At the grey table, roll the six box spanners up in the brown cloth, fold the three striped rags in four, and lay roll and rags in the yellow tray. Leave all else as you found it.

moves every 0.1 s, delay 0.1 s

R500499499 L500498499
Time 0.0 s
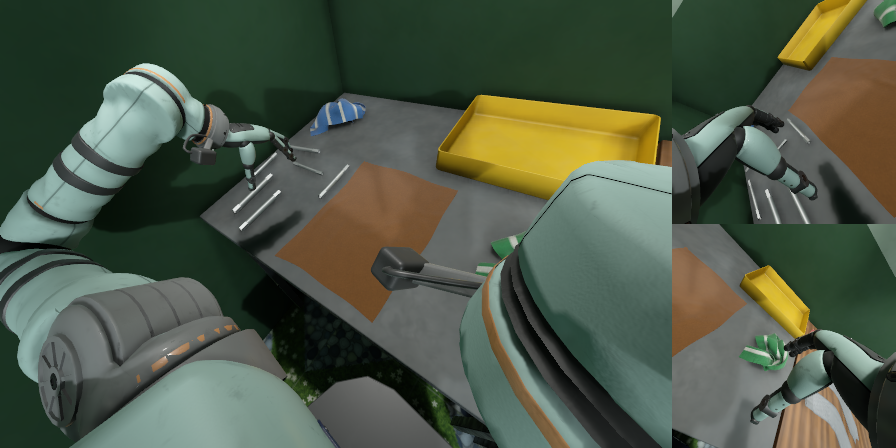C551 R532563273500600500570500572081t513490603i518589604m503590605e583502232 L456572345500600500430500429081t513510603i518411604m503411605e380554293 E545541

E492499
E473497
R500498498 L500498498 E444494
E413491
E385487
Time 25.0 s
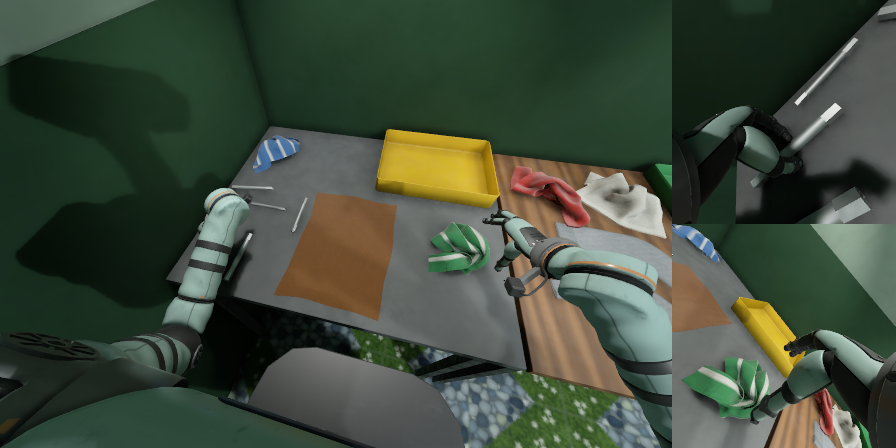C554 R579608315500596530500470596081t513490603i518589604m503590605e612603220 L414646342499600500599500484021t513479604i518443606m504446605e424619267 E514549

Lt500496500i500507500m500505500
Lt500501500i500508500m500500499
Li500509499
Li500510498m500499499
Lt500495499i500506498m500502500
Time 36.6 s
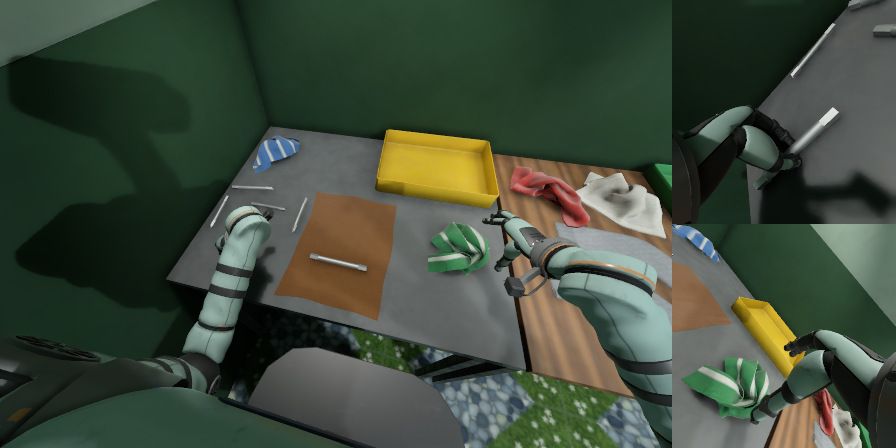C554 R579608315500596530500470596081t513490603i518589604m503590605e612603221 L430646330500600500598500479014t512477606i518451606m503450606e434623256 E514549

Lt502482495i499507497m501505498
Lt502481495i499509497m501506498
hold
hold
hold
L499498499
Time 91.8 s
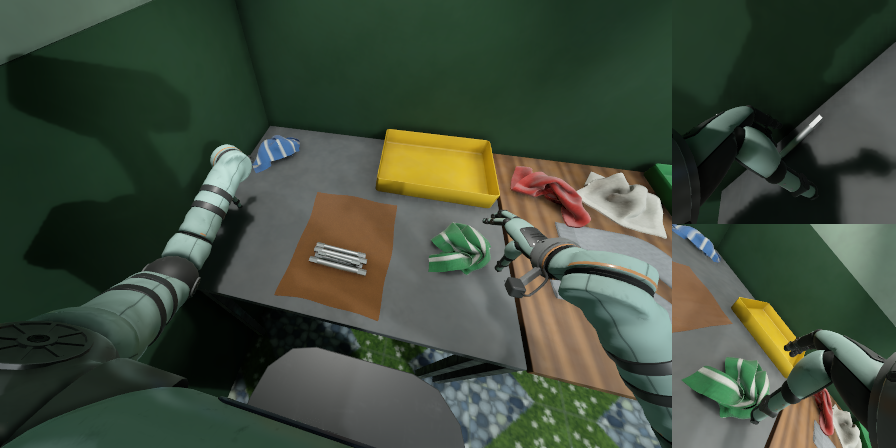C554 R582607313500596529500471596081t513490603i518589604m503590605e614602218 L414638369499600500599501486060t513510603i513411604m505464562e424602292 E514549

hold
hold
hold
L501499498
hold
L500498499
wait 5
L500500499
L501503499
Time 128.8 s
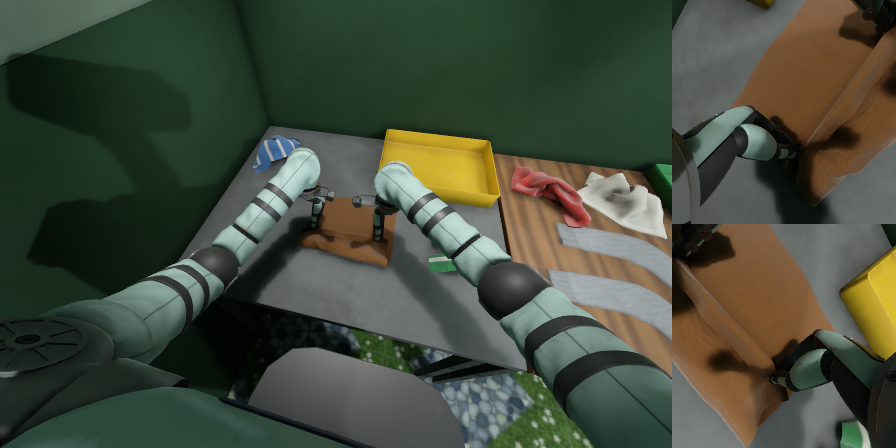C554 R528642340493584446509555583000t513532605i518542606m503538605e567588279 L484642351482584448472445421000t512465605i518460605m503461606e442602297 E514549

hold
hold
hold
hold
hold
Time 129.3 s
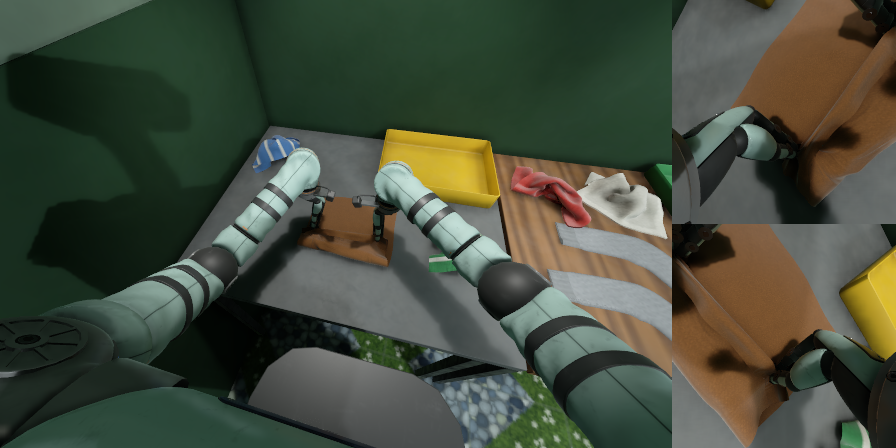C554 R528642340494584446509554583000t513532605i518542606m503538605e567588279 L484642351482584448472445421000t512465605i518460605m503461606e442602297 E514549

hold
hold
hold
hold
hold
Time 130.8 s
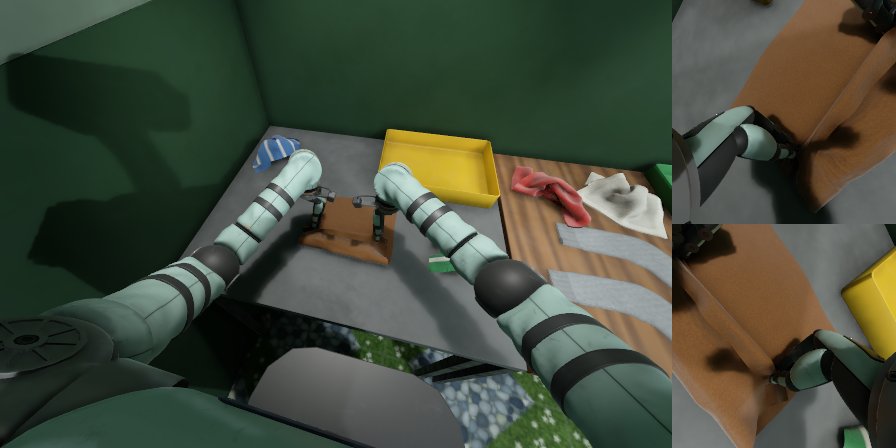C554 R529644341494584446509554583000t513532605i518542606m503538605e565587280 L484644352482584448472445421000t512465605i518461605m503461606e443602297 E514549

R500499492 L498499493
R500499493 L498499493
R499499493 L498499493
R499499494 L498499494
R500499495 L498499495
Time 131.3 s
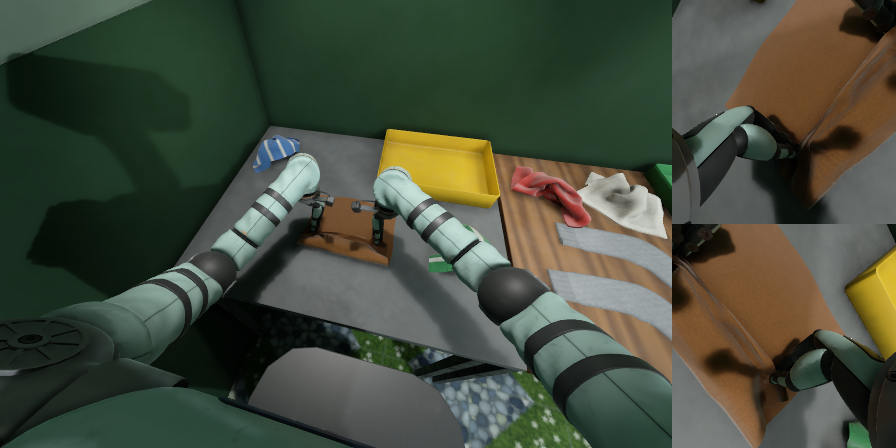C554 R528644338494584446510554583000t513532605i518542606m503538605e567590278 L484644349482584449472446421000t512465605i518461605m503461606e441604295 E514549

hold
hold
hold
hold
hold
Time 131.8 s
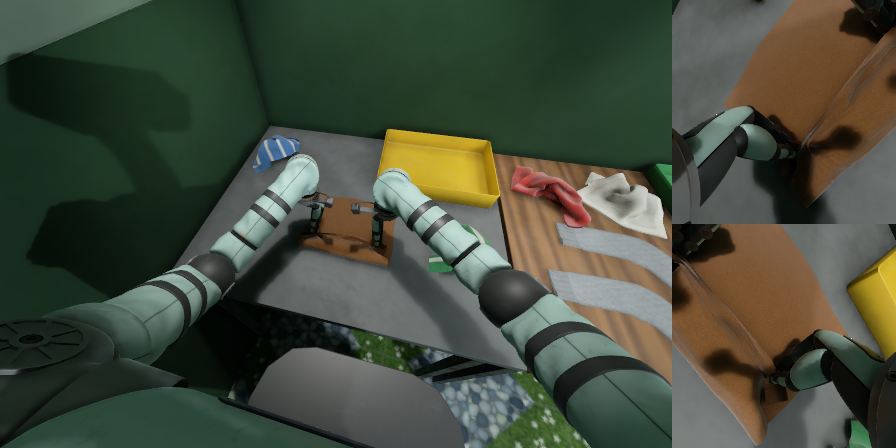C554 R528644337494584446510554583000t513532605i518542606m503538605e568591277 L483644349482584448472445421000t512465605i518461605m503461606e440604294 E514549

hold
hold
hold
hold
hold
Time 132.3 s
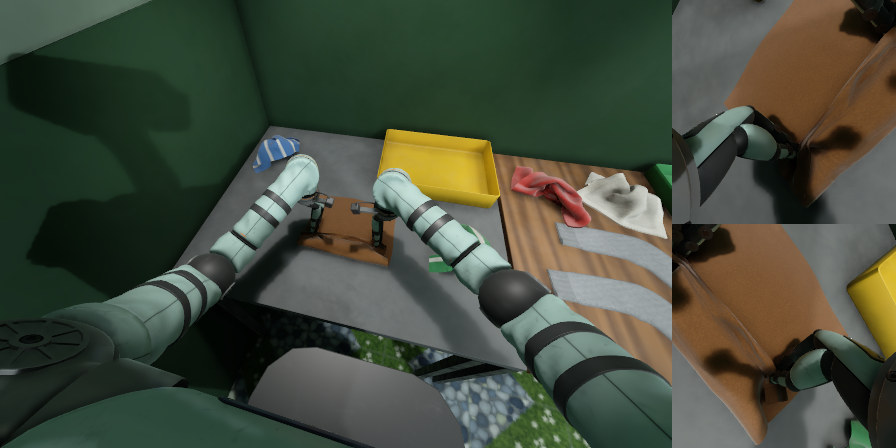C554 R528644337494584446510554583000t513532605i518542606m503538605e568591277 L483644349482584448472445421000t512465605i518461605m503461606e440604294 E514549

hold
hold
hold
hold
hold
hold
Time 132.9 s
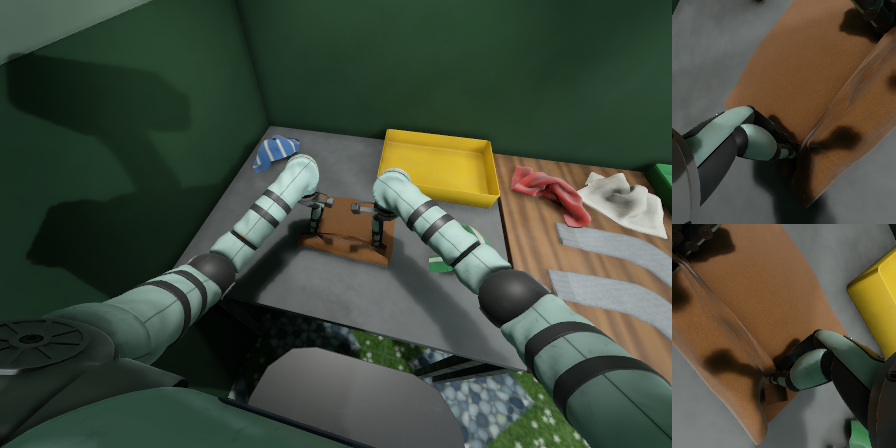C554 R528644337494584446510554583000t513532605i518542606m503538605e568591277 L483644349482584448472445421000t512465605i518461605m503461606e440604294 E514549

hold
hold
hold
hold
hold
hold
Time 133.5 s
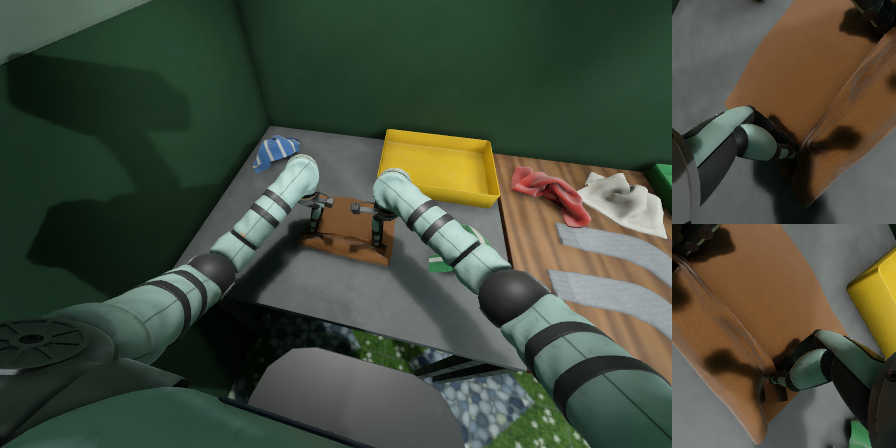C554 R528644337494584446510554583000t513532605i518542606m503538605e568591277 L483644349482584448472445421000t512465605i518461605m503461606e440604294 E514549

hold
hold
hold
hold
hold
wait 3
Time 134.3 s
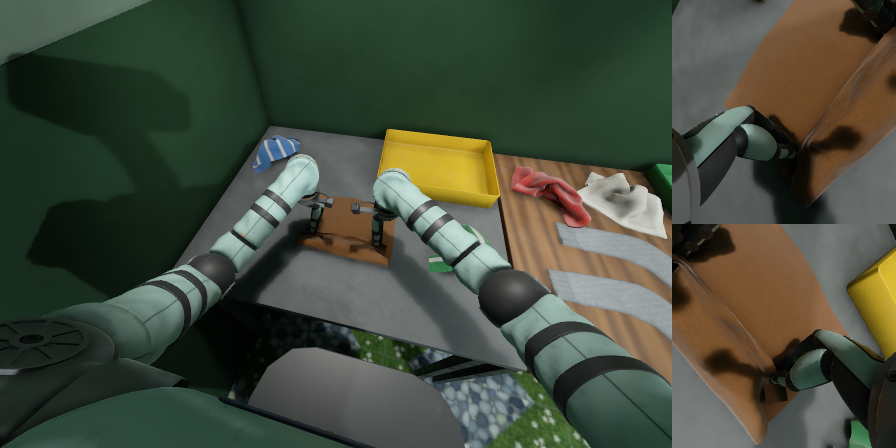C554 R528644337494584446510554583000t513532605i518542606m503538605e568591277 L483644349482584448472445421000t512465605i518461605m503461606e440604294 E514549

hold
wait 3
Rt504533482i497478488m502490494 Lt505465481i496520488m501511493
Rt502519491i499490494m501500497 Lt503481491i498508496m500501497
Rt500499498i500506499m500512499 Lt501503499i500492501m500489499
Rt499491500i499511500m500516500 Lt501512499i500485501m500487500
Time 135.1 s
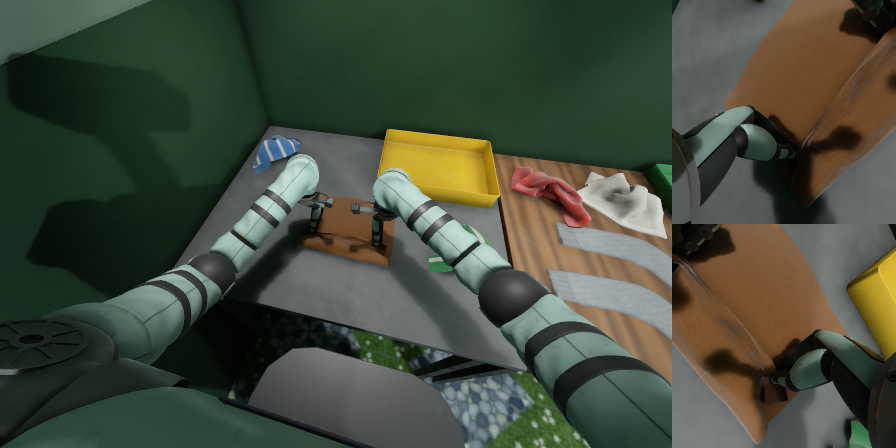C554 R528644337494584446510554583000t513532605i519543606m503539605e568591277 L483644349482584448472445421000t511465605i518460605m503461606e440604294 E514549

Rt499488500i499514499m500515500 Lt503516500i502484500m500486500
Ri498511500m500512501 Lt501512500i501489500m500489500
Rt500496500i499509500m501511501 Lt500505500i500492500m500490500
Ri499507501m501509502 Lm500491501
Rm501509503 Li500495501m500492502
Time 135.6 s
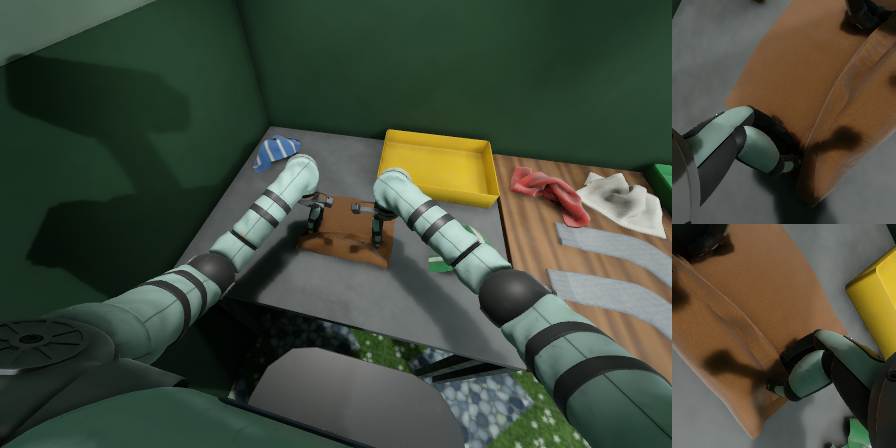C554 R525645339494584446509554584019t512523604i517554604m504553603e566592280 L481645351482584449472446421018t513478604i518446604m503447603e438605297 E514549

Ri500506502 Lt500499500i500495501m500492502
Rm500509503
Ri500506502 Lm500492503
Ri500506502 Lt500497500i500498501m500495502
Rm499509503 Lt501493499i500501500m500499501
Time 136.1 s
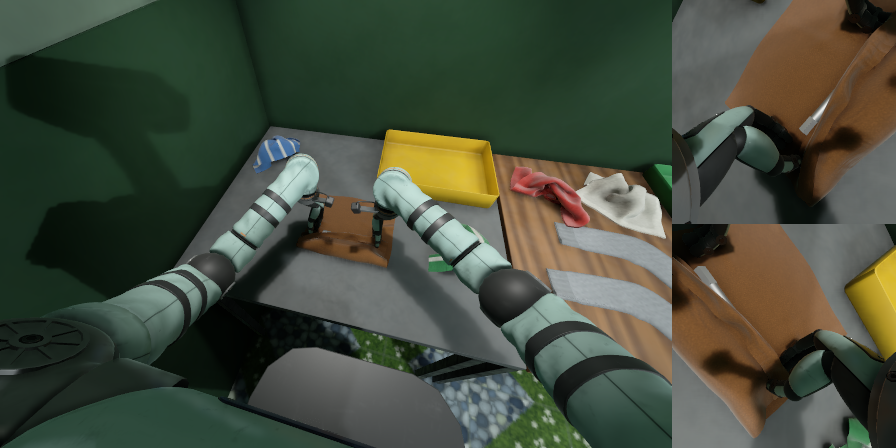C554 R525644340494584447509554584019t513523604i517555605m504555604e566591281 L481644351482584449472446421019t513477604i518445604m504445604e438605297 E514549

R501501500 L501501500t501490497i500504499m500501500
R501499501i501507502 L501499501t500503500i500499501m500498501
R502497503 L501496503m500497502
R502493504 L502492504m500496502
R502490504 L502488504t500503501
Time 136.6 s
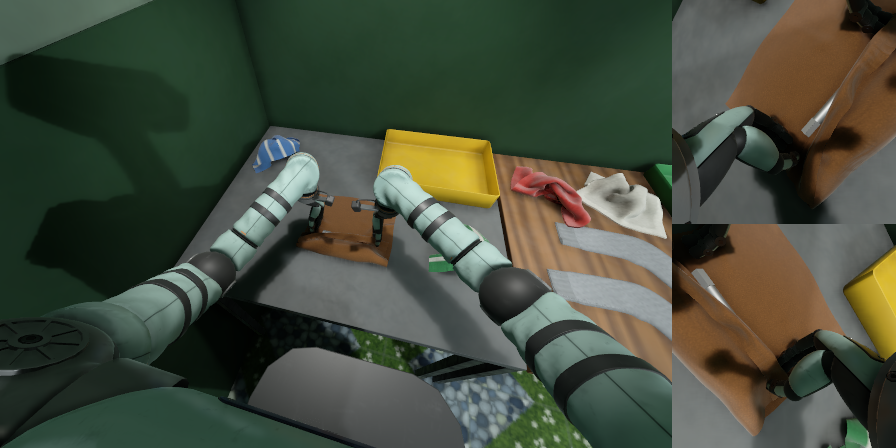C554 R528643338494584446510554584022t513523604i518557606m503558606e568590279 L483643350482584449472446421016t513474604i518445605m504446605e441604296 E514549

R502487504501500500500i500499499m500499500 L502486504502500500500
R503484502504500499500i500496499m500494499 L502484503504500499500m500501500
R504481500506500499500i500495499m500493498 L502482501505500498500
R506480498507499500500 L502481498506500498500
R507481495509497500500 L503481497508500497500
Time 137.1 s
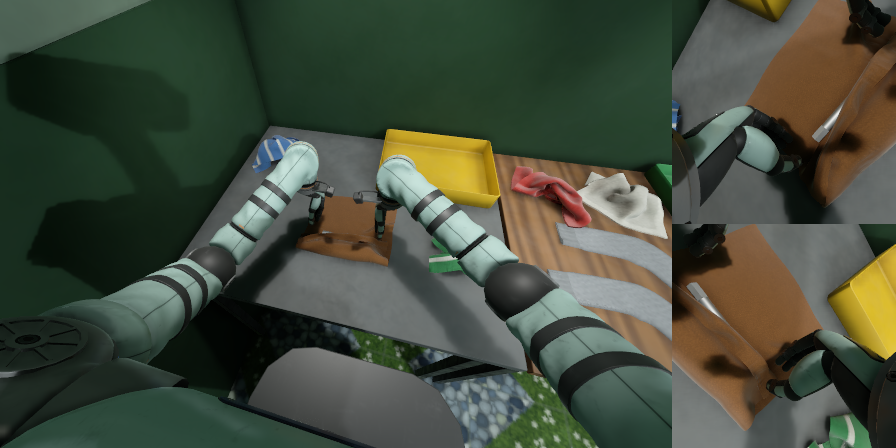C554 R530635340495587452510549587022t513523604i518557606m503557606e572589278 L484635352484587454471451418020t513477605i518445606m504445606e440602296 E514549

R510484491510495500500 L504484495508500497500
R514486488510493501500 L505487493507499498500
R517489486511491501500 L506491491507499498500
R519491484511489501500 L507493490506499498500
R519491482510488502500 L507494490506499498500
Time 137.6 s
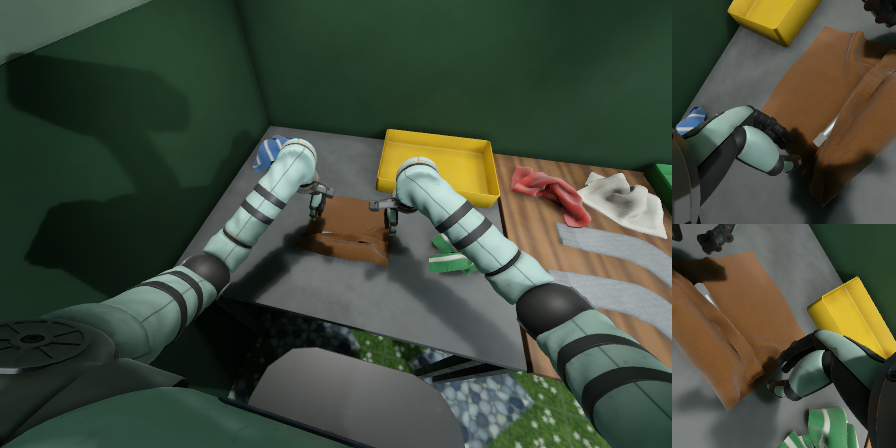C554 R537628336499596471497529596021t513523604i518556606m503556605e587595269 L487629349489594467470465411020t513477605i518445606m504445606e438605292 E514549

R519492482510488502500 L507494490506499498500
R519493483511488501500 L507494490506499498500
R520492484511488501500 L507494490506499498500
R518492484510489501500 L506494491506500498500
R515493486508490501500 L505495491505500498500
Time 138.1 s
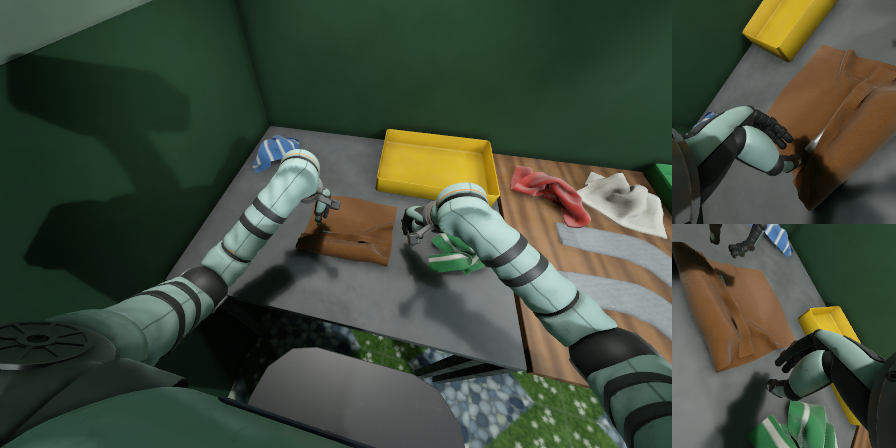C554 R547624328501599490476510597021t513523604i518556606m503556605e600598257 L491626345493597477470476408020t513477605i518445606m504445606e437608289 E514549

R511495490506493501500 L504496494504499498500
R507497493504496501500 L502497496
L501498498501500500500
R500499499500499500500 L500499499
hold
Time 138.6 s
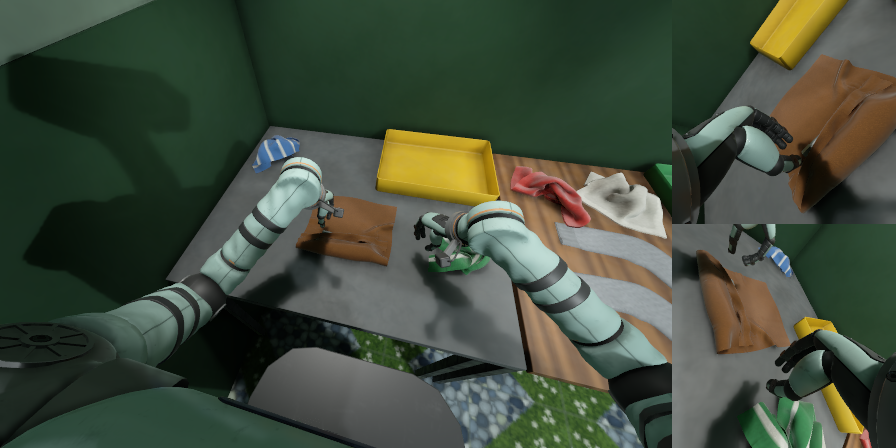C554 R552622324500600500465500594021t513523604i518556606m503556605e607598248 L493625343495598483470483406020t513477605i518445606m504445606e436610287 E514549

hold
hold
hold
R497500504500502500500t500494500i500506500m500506500 L499499503501500500500t500505500i500495500m500495500
R494501511500505500500t500490500i500510500m500510500 L499500509502500499500t500510500i500490500m500490500
R491502520500508500500 L499502517504500498500
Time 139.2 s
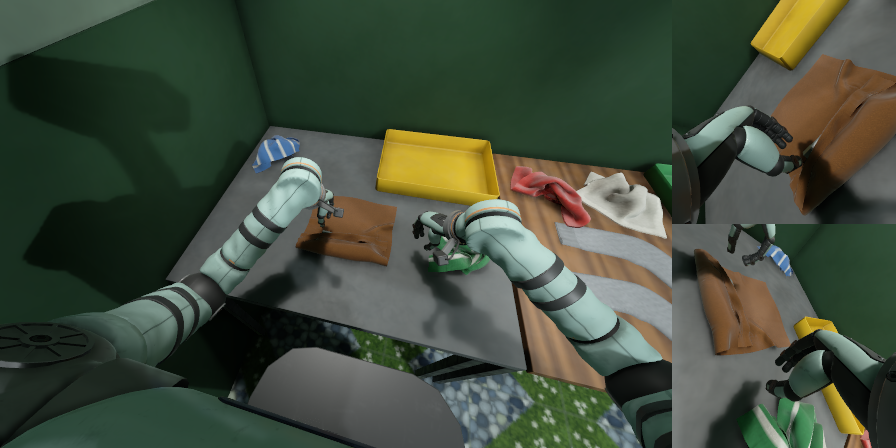C554 R551623325500600500467500594026t513520604i518558606m503559605e606598249 L493625345495599484470484406024t513479605i518442606m504442606e436610287 E514549

R488504528500511500500 L498503523505501498500
R485505534501513500500 L498503527506501498500
R483506537501514500500 L498504530507501498500
R483508537501514500500 L498506530507501498500
R483510537501514499500 L499508529506501498500
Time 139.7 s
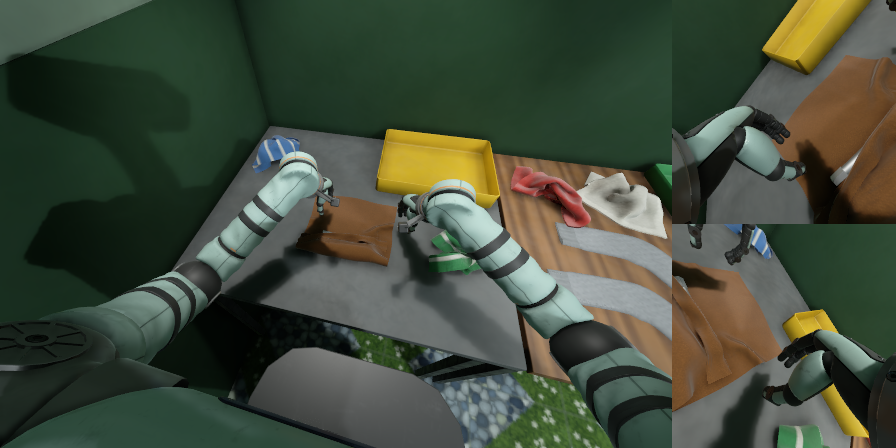C554 R544627343499600499489501599040t512513604i518566606m503566605e593599261 L492628359498600494468494405039t513487605i518435606m504435606e434606291 E514549

R485513536501512499500 L499511528505501498500
R487516534501510500500 L500513527
R489517530501508500500 L500515523
R492517524501506500500 L501516518501501500500
R495516516501504500500 L501515512
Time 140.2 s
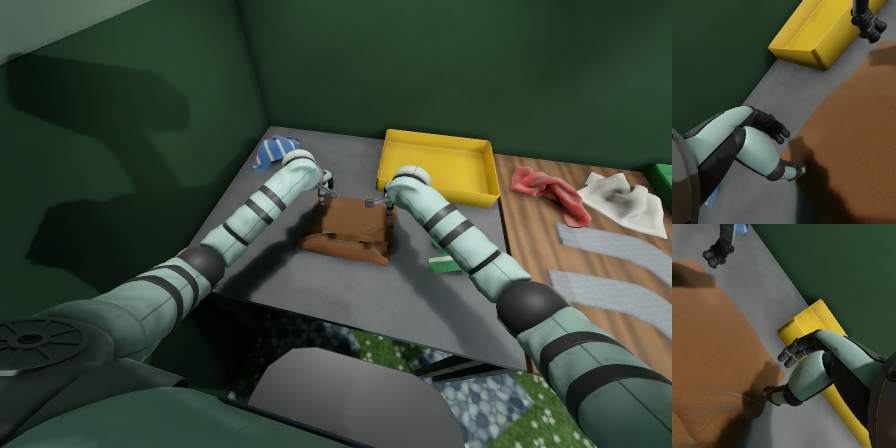C554 R537636362500600499508501600040t512513604i518566606m503566605e575594274 L492636374500600499467499406039t513487605i518435606m504435606e436602296 E514549

R497514508 L501513506
R499511503 L501511501
R500509500 L501508499
R501507498 L500506498
R501505498 L500505499
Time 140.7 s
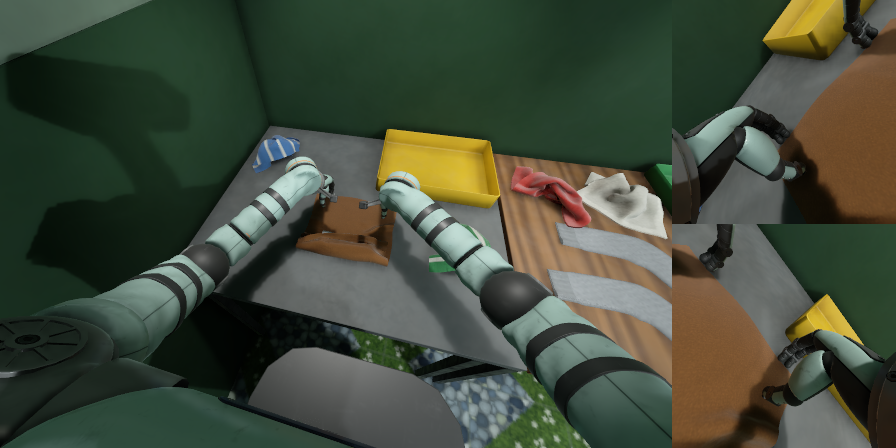C554 R536643366500600500511500599040t512513604i518566606m503566605e568591277 L492643377500600500466500406039t513487605i518435606m504435606e438601298 E514549

R500502499 L500503499
R500501499 L501501499
Lm500499500
hold
hold
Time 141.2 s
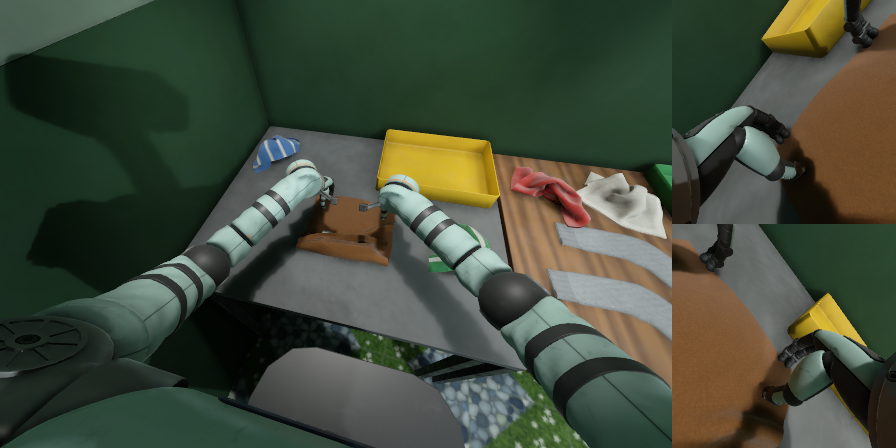C554 R536645366500600500511500599040t512513604i518566605m503566605e568591277 L492645378500600500466500406039t513487605i517435605m504435605e438601298 E514549

R500500498t500505500i500495500m500495500 L500500498t500494500i500505500m500505500
R500500496 L499500496
R500500495t500505500i500494500m500495500 L499500495i500505500m500505500
R500500495t500504500i500494500m500495500 L499501495t500495500i500506500m500505500
R500500495t500503500i500494500m500495500 L499501496t500496500i500506500m500505500
R500500496t500503500i500494500m500495500 L499500496t500496500i500506500m500505500
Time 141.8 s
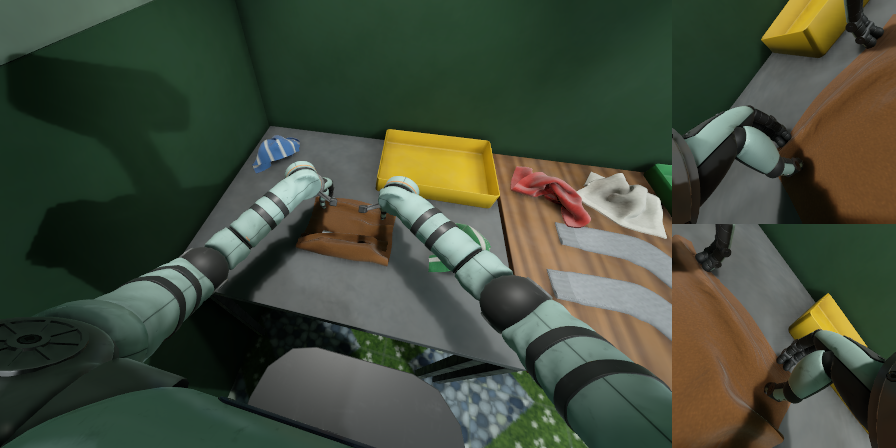C554 R535645365500600500511500599028t513519604i518560606m503559605e569593276 L492645376500600500466500406027t512480605i517440606m504441605e437602297 E514549

R500500496t500503500i500494500m500495500 L499501495t500495500i500506500m500505500
R500500495t500503500i500494500m500495500 L499501496t500495500i500506500m500505500
R500501495t500504500i500493499m500495500 L499501495i500506500m500505500
R501501496t500504500i500493499m500495500 L499501495t500495500i500507500m500505500
R501500496t500504500i500494500m500495500 L499501496t500495500i500507500m500505500
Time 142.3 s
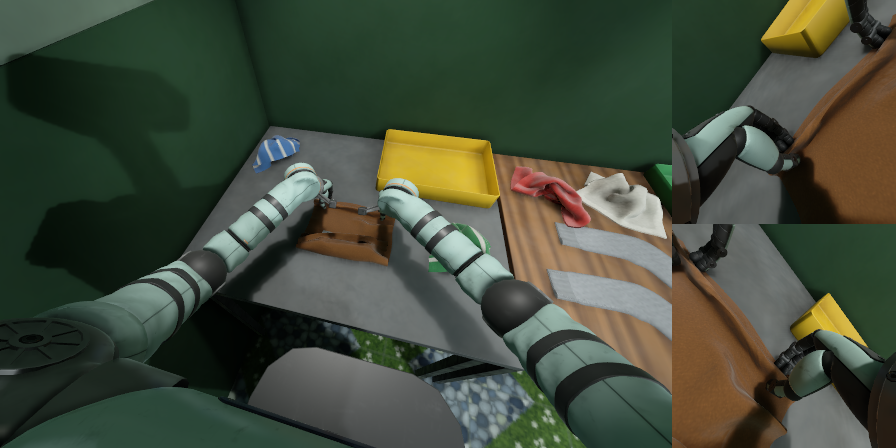C554 R535645363500600500511500599016t513523604i518552605m503552605e569594275 L492645375500600501466501406013t512474605i518448606m504449605e436603296 E514549

R500500496t500504500i500495500m500495500 L499501496t500495500i500507499m500505500
Rt500504500i500495500m500495500 Lt500495500i500508499m500505500
Rt500504500i500494500m500495500 Lt500495500i500507499m500505500
R501500498t500504500i500494499m500495500 L499501498t500494500i500506499m500505500
Rt500504500i500494499m500495500 Lt500494500i500506498m500505500
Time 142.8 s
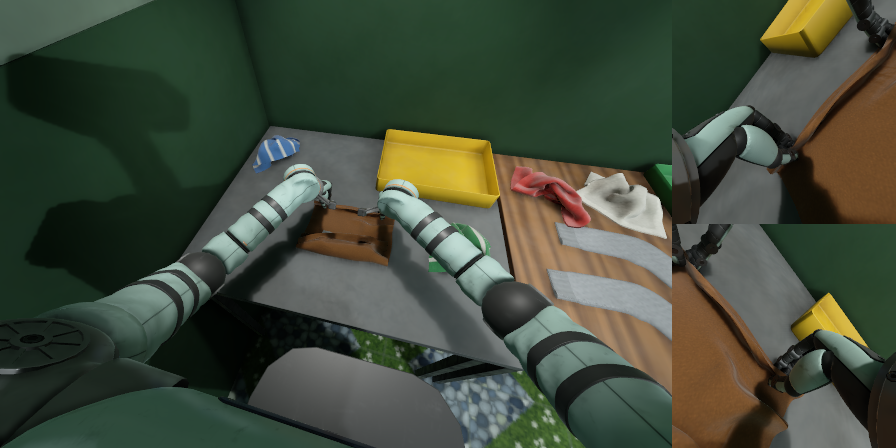C554 R535645362500600500511500599003t513529604i518545606m503544605e570595274 L491645374500600500466500406000t512468605i518457606m504456605e436604295 E514549

Rt500505500i499495498m500495500 Lt500499499i500503499m500506500
Rm500496500 Lt501484494i498512495m500505497
Rt500503499i499499499m500499499 Lt503471486i496520490m501509494
Rt501516494i499490496m501495497 Lt505462478i496525485m501511492
Rt503528487i498482492m501491495 Lt506463479
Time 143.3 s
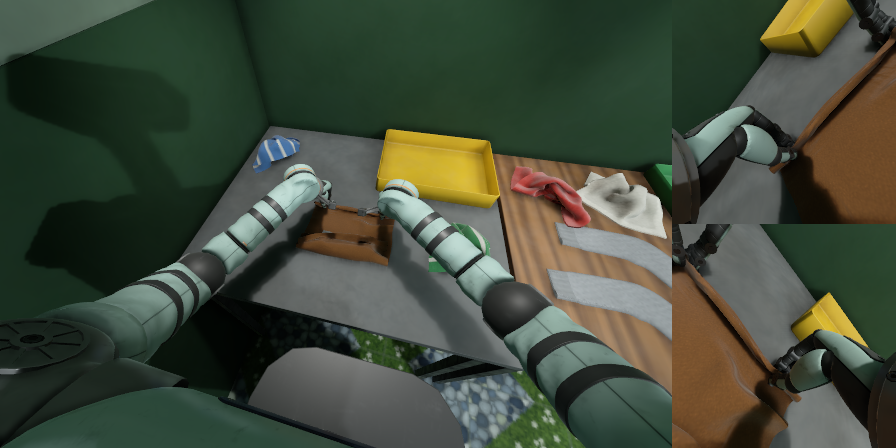C554 R535645362500600500511500599000t513529605i518542605m503540605e570595274 L491645374500600500466500406000t512466605i518458605m505459605e436604295 E514549

R501499498t504535481i497477487m502488493 L500500499
R501498498 L499498499
R501495498i497477487m500489493e504498501 L498494498
R501491497e505498501 L498491496
R501487495t504534481e504499499 L498488495
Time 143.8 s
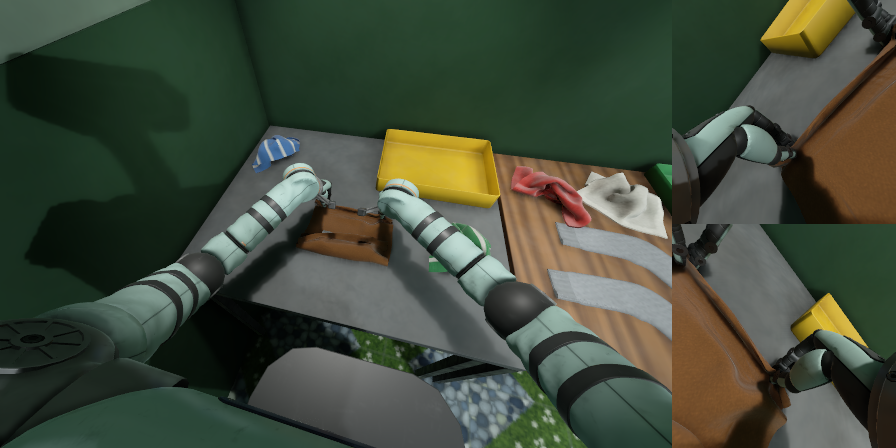C554 R534643361500600500511500599000t513532604i518542605m503537604e571594274 L491643372500600500466500406000t511465605i519458605m504459605e435604294 E514549

R501485494i497476486e504500498 L498485494
R501485492501501500500m501491494e505501498 L497484492501500500500t506466480
R500485490502501500500 L496485491
R499485489502500499500 L496484490501500500500
R499484487502500499500m501490494 L496483487502500500500
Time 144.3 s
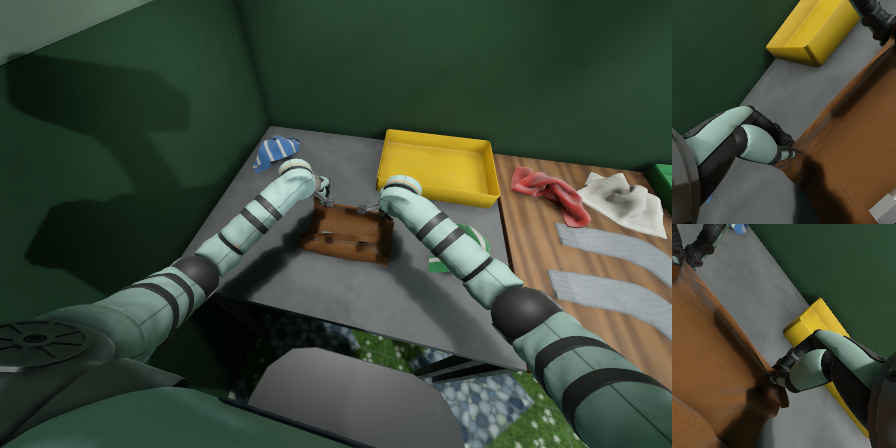C554 R534636358500600502512498599000t514532605i518542605m504537604e573596272 L490637369501600501466501406000t511464604i519458605m503458605e433604293 E514549

R498484486502500500500e508504495 L495484486502500499500
R498484485502500500500e509502496 L495484486502500499500
R498486484502500499500 L495486484502499500500
R498488483502500499500 L495487483502499500500
R497489482502500500500 L494489482502500499500
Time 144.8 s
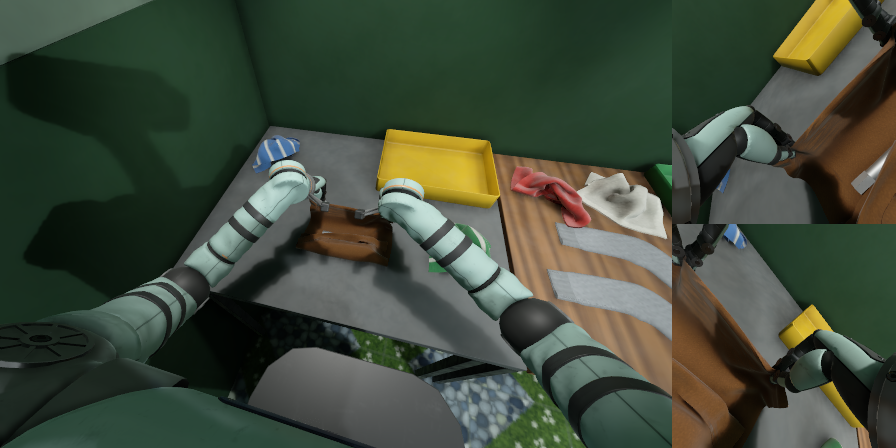C554 R532629350501600506511494599000t514532605i518542605m504536604e577599269 L488629361502600505467506406000t511464604i519459605m503458605e429607289 E514549

R497490481502500500500 L494490482502500500500
R497491481502500499500 L494490482502500500500
R497492481502500499500 L494491481502500500500
R497494480502500500500 L494494481502500499500
R497496480502500500500e503507490 L494496481502500499500e488503488
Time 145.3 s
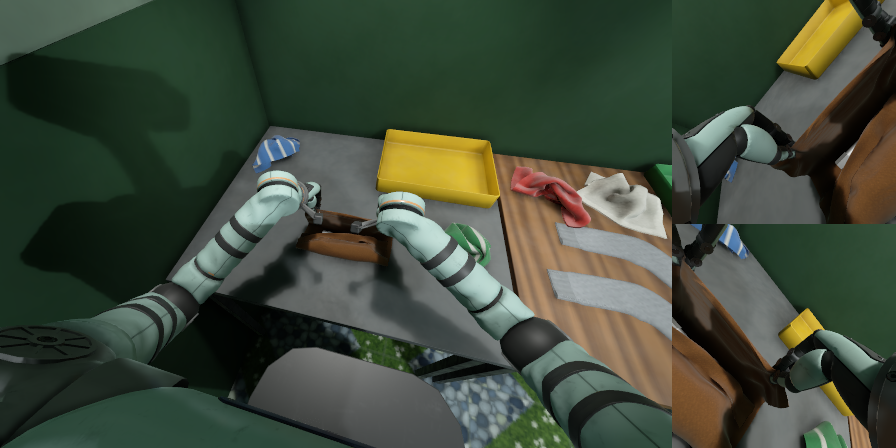C554 R529624341501599510511490599000t514532605i518542605m504536604e577604263 L486625352504599509467510406000t511464604i519459605m503458605e424610282 E514549

R497498481502500499500 L494497481502500500500
R497499482502500499500 L495499483502500500500
R498499485 L496500486
R499500490 L497499490501500500500
R500500494501500500500 L498499494
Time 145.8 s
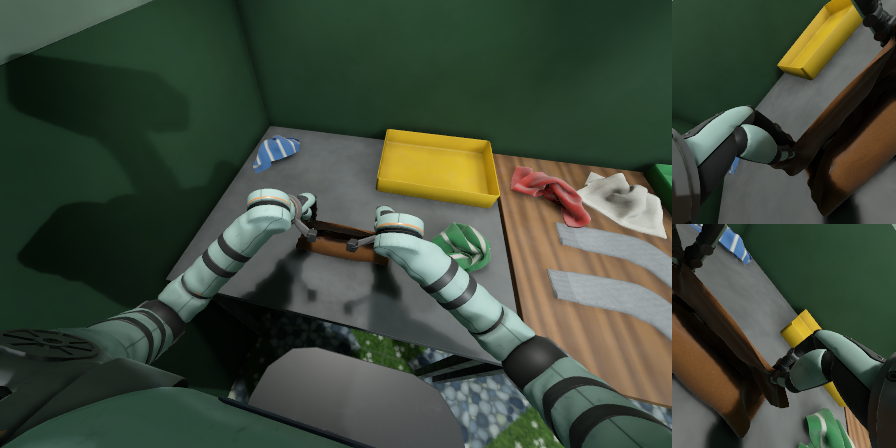C554 R527624332502599513511486598000t514532605i518542605m504536604e578608257 L484624343505599513467514407000t511464604i519459605m503458605e419612274 E514549

R501499497 L498499498
hold
hold
hold
hold
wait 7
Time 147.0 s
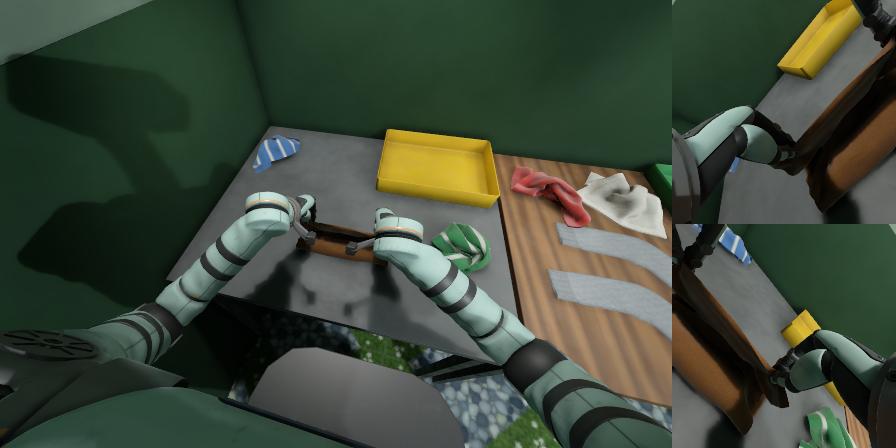C554 R527624331501599514511486598000t514532605i518542605m504536604e578609257 L483625343505599513467514407000t511464604i519458605m503458606e419612274 E514549

hold
hold
hold
hold
hold
hold
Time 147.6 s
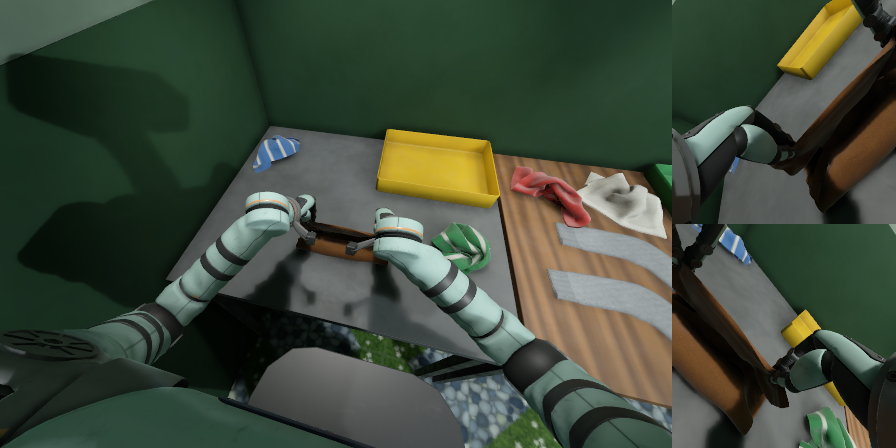C554 R527624331501599514511486598000t514532605i518542605m504536604e578609257 L483625343505599513467514407000t511464604i519459605m503457606e419612274 E514549

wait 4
R501499497 L499499498
R501501495 L498500496501500500500
R500503493501500500500 L497502493
R499503490 L497504490502500500500
R499504488502500499500 L496504488
R499506487502500499500 L496505488502500500500
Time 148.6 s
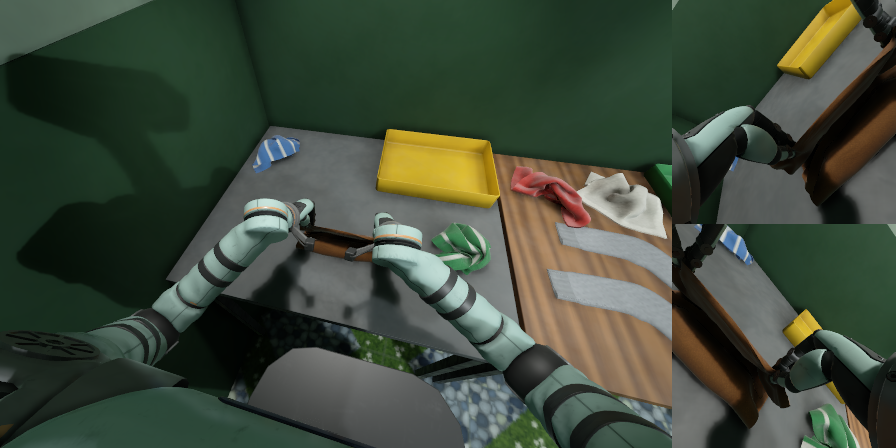C554 R526626329501599515511485598000t514532605i518542605m504536604e578610254 L483626340506599514467516407000t511464604i519459605m503457606e417613270 E514549

R498506487502500500500 L496506488
R498506488502500500500e506503492 L496507488502500500500
R499506489502500500500 L496506488502500499500
R500507489502500499500 L496506489502500499500
R499507489502500499500 L497507490502500500500
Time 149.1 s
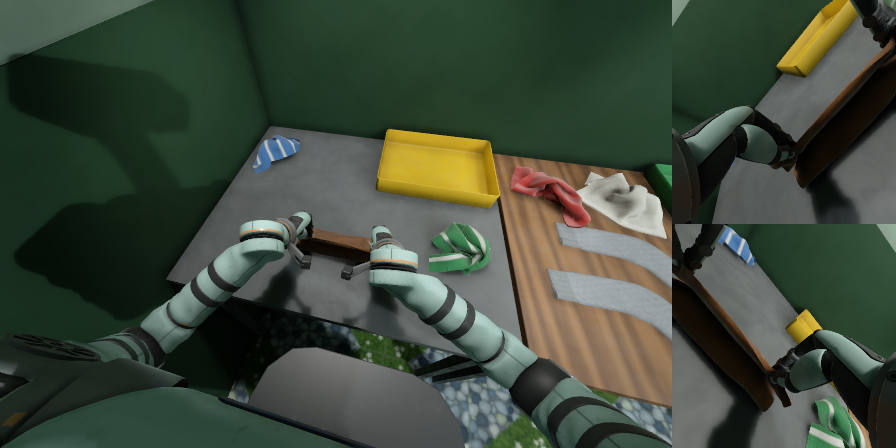C554 R525630323502598519511481598000t514532605i518542605m504536604e580612250 L481630334507598518467519408000t511464604i519459605m503458606e413614263 E514549

R499507490502500500500 L497507490502500500500
R499508490502500500500 L497507491
R500508490 L497507491502500500500
R500507491501500500500 L497507491
R500507492502500500500 L497506491502499500500
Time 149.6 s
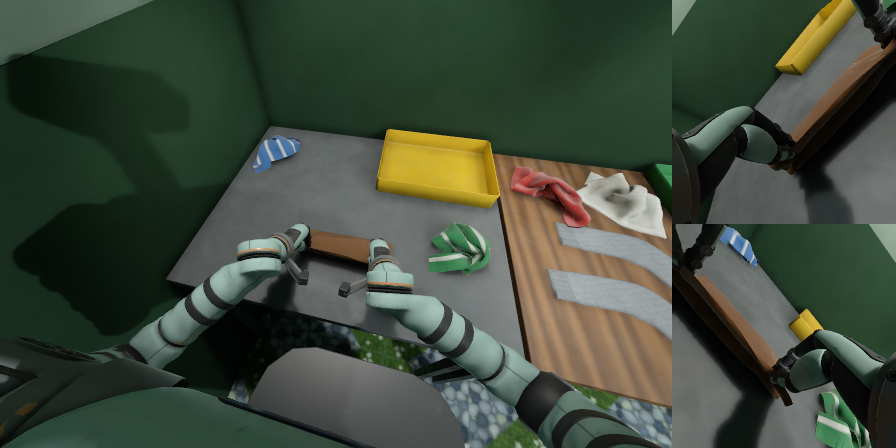C554 R523635318502597522511478597000t514532605i518542605m504536604e581615244 L480635329508597521467523408000t511464604i519459605m503458606e410614255 E514549

R499507492 L497507493
R500507493501500499500 L497507494501500499500
R500507495501500499500 L497507495i496524486
R500507495501500500500 L498506496501500500500
R501506496501500500500e505499499 L498506496
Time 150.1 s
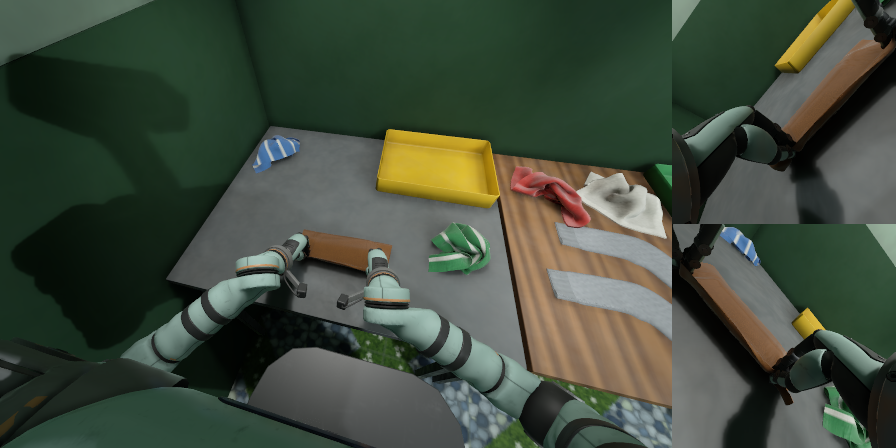C554 R520640317503597524510475596000t514532605i518542605m504536604e579616244 L477640328509597523468524408000t511464604i519459605m503458606e407615252 E514549

R501505496501500500500e505499500 L498505496501500500500
R501504497 L498504497
R501502498 L499502498
hold
hold
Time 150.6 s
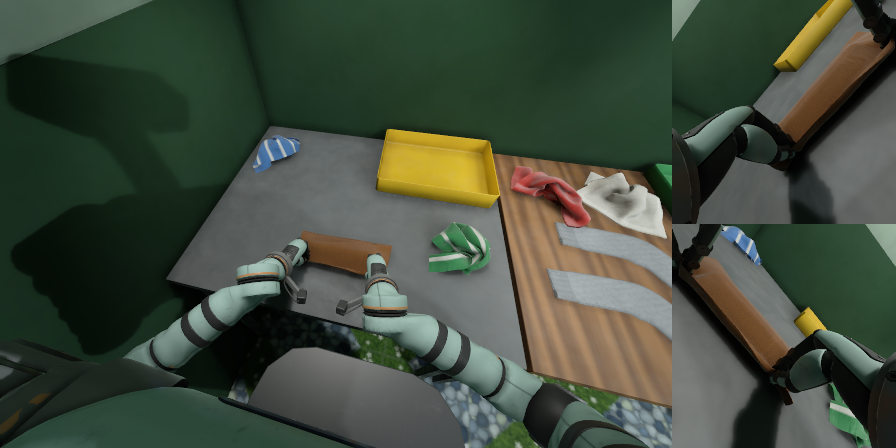C554 R520643315503597526511474596000t514532605i518542605m504536604e580616243 L476643326509597524468526409000t511464604i518459605m503458606e406615249 E514549

hold
R502500498 L499499500
R502502498 L499501500
R501502499 L499502500
R501502500 L499502500
